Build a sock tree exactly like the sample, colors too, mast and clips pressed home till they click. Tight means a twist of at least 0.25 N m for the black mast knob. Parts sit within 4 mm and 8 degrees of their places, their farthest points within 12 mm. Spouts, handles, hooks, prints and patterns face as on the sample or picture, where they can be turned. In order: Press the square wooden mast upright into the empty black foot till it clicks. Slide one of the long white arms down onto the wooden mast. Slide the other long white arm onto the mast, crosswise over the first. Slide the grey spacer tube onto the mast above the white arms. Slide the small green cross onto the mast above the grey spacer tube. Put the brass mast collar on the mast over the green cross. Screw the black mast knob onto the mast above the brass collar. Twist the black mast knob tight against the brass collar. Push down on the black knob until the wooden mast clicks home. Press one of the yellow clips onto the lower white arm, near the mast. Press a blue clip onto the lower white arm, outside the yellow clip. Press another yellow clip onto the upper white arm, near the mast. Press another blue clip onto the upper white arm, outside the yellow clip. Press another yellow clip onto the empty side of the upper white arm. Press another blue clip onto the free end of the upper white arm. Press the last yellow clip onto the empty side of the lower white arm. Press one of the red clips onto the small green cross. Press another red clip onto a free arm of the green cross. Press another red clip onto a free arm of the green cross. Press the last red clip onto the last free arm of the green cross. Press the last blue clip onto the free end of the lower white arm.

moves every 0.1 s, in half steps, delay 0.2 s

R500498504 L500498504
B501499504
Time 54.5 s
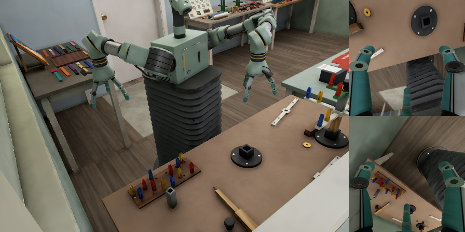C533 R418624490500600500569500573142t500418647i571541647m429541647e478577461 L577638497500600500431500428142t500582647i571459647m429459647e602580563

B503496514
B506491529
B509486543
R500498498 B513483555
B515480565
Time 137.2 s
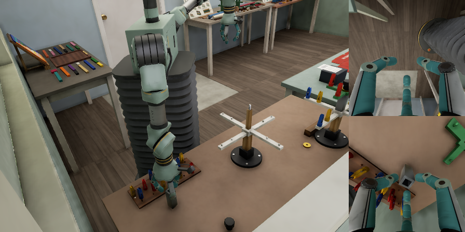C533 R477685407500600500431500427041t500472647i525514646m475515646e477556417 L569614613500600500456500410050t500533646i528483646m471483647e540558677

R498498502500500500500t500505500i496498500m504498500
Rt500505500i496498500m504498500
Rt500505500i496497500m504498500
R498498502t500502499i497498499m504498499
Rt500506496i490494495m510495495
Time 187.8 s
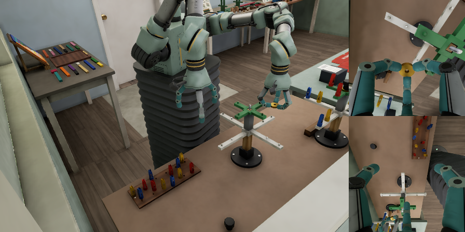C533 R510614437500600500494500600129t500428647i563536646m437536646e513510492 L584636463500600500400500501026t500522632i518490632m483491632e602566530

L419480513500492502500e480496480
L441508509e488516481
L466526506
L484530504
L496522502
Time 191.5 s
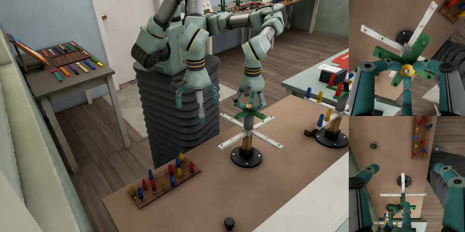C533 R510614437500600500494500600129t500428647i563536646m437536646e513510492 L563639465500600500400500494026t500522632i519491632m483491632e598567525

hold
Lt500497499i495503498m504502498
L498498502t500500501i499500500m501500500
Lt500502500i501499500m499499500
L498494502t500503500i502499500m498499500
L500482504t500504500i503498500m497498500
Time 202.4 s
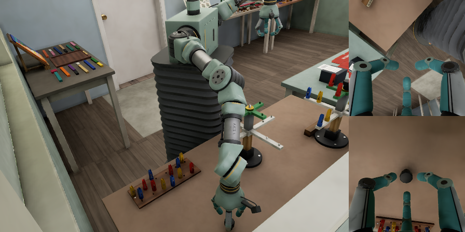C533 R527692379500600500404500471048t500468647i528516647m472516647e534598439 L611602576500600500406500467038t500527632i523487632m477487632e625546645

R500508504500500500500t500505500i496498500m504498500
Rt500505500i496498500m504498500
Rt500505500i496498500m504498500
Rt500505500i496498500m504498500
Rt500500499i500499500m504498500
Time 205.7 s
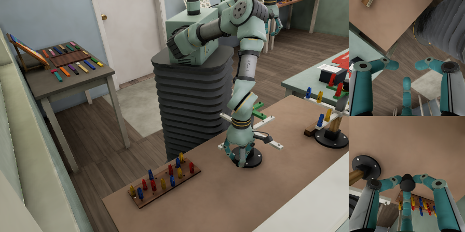C533 R543657418500600500412500452028t500479646i520512646m481511646e555545463 L611602576500600500406500467038t500527632i523487632m477487632e625546645

R539410594502486500500
R539410596502486500500t500518491i477485486m522488487
R539410596502486502500t500520490i475484484m524487485
R539412596502486500500i474483484m525486485
R539418596500486500500
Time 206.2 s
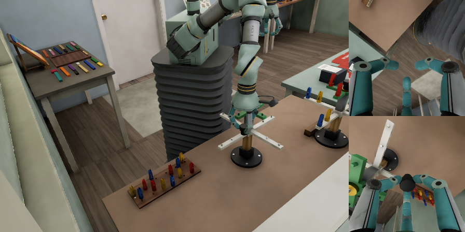C533 R552638438500600499418500443028t500479646i520512646m481511646e558527486 L611602576500600500406500467038t500527632i523487632m477487632e625546645

R537428592500488500500
R533446583500490500500
R526476568502492500500i475484484m524487486e495482561
R517502546502494500500t500514494i481488490m517491492e490488521
R509522525e491492489
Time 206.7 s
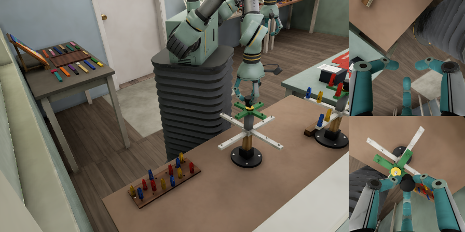C533 R561620460500600499424499435028t500479646i520512646m481511646e558516516 L611602577500600500406500467038t500527632i523487632m477487632e625546645

R503526508m517490491e498500478
Re502504482
hold
R496500500
hold
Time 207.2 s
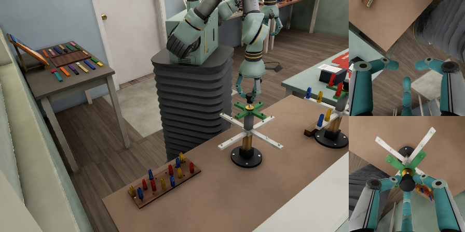C533 R563624465500600500425500434029t500479646i520512646m481511646e557515514 L611602576500600500406500467038t500527632i523487632m477487632e625546645

hold
hold
hold
R498500496
hold
R496500496
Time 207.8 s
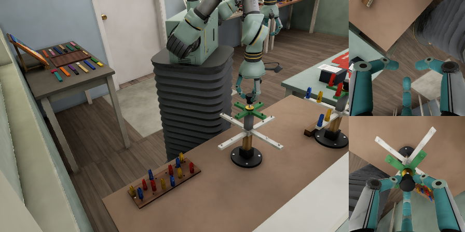C533 R563624465500600500425500434029t500479646i520512646m481511646e557515514 L611602577500600500406500467038t500527632i523487632m477487632e625546645

hold
hold
hold
R498498500
hold
hold
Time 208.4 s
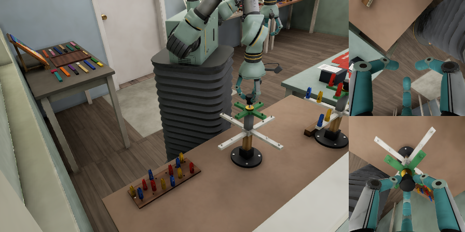C533 R563625464500600500425500434029t500479646i520512646m481511646e557515513 L611602577500600500406500467038t500527632i523487632m477487632e625546645

R498500500
R500502500
R500504502
R500506502
hold
R498504500
R498506500
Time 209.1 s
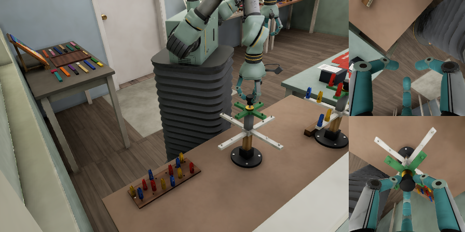C533 R563626465500600500425500434029t500479646i520512646m481511646e557516513 L611602577500600500406500467038t500527632i523487632m477487632e625546645

R498508500
R496508500
R498508500
R498508500
R498508500
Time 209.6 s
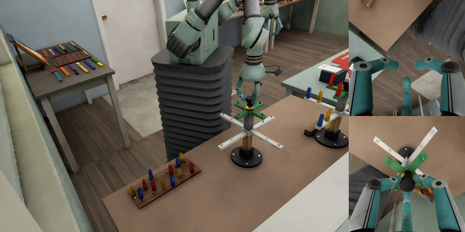C533 R563627465500600500425500434029t500479646i520512646m481511646e558516512 L611602577500600500406500467038t500527632i523487632m477487632e625546645

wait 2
Rt501516492i479486488m520489489
Rt501518491i477484486m523488487
Rt501520490i474483484m525487485
R498500500500502500500t501522489i472482481m527485483
R498500500500516500500t501523487i470481479m529484481
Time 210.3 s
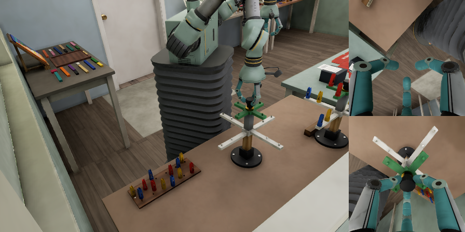C533 R563629465500600500425500434028t500479646i520512646m481512646e558517511 L611602577500600500406500467038t500527632i523487632m477487632e625546645

R498500500500536500500e526522515
R498500500500572500500e532526520
R498500500500604500500e524522515
R498500500500626500500e513512505
R498500500500634498500e506508499
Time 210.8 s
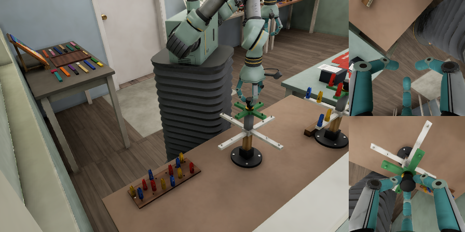C533 R563629465500600500411500455028t500480646i520512646m481512646e561519514 L611602577500600500406500467038t500527632i523487632m477487632e625546645

R498500500500636498500e506506497
R496500500500638500500e506506497
R496500500502638500500e506508497
R498500500502638500500e506506497
R498500502500636500500e504504498
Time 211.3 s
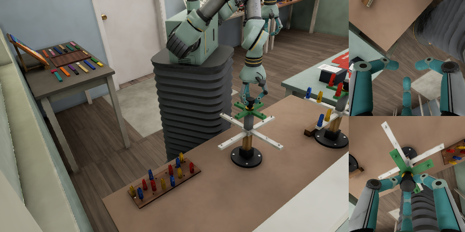C533 R563629465500600500419500559028t500479646i521511646m482512646e562520515 L611602577500600500406500467038t500527632i523487632m477487632e625546645

R496500502500636500500e504504498
R496500502500636500500e504504498
R496500502500638498500e504504498
R498500502500638500500e506506497
R498500504500638500500e506506497
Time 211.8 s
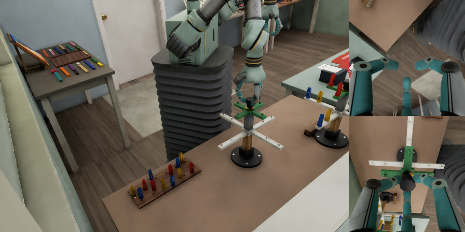C533 R563629464500600500507500600028t500479646i521511646m482511645e562520515 L611602576500600500406500467038t500527632i523487632m477487632e625546645

R498500504502636500500t501524488i468484479m527484482e504506498
R498500504500636498500e504506498
R498500504500636498500e504506500
R498500504500638498500e504504498
R500500504500638500500e506506497
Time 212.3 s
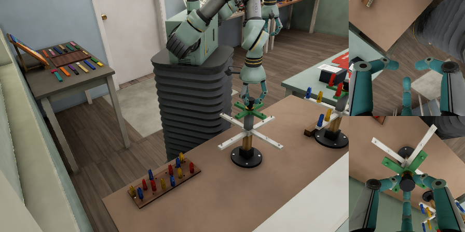C533 R563629464500600499588500547028t500478646i520511646m481510646e562520515 L611602576500600500406500467038t500527632i523487632m477487632e625546645

R500500504502636500500e504504496
R500500504502636500500e504504498
R500500504500636498500e504506498
R500500502500638498500e504504498
R500500502500638498500t501524487i470482480m529485481e504504498
